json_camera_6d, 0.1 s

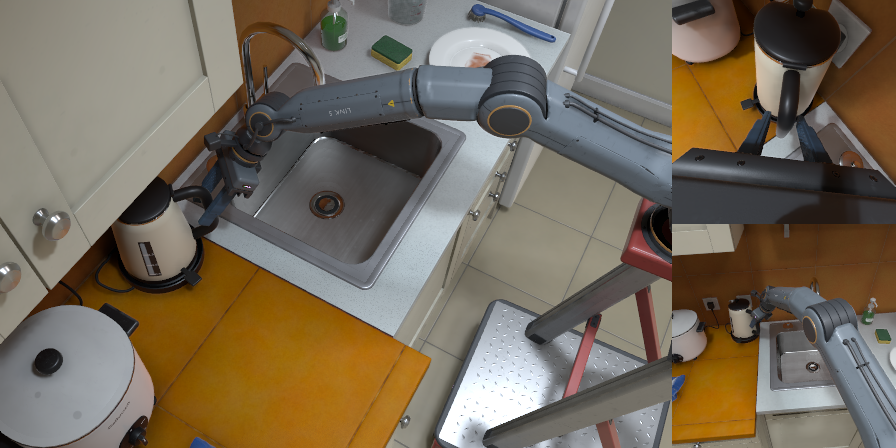R -269 -31 1403, -56 59 58, -30 -79 53, 48. Camera 2189, 1 -56 -83
{"arm": {"position": [-0.269, -0.031, 1.403], "rotation": [-0.774, -0.125, -0.620, -0.297, -0.794, 0.531], "gripper": 0.048}}

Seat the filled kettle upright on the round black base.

{"arm": {"position": [-0.225, -0.056, 1.389], "rotation": [-0.776, -0.123, -0.619, -0.298, -0.793, 0.531], "gripper": 0.048}}
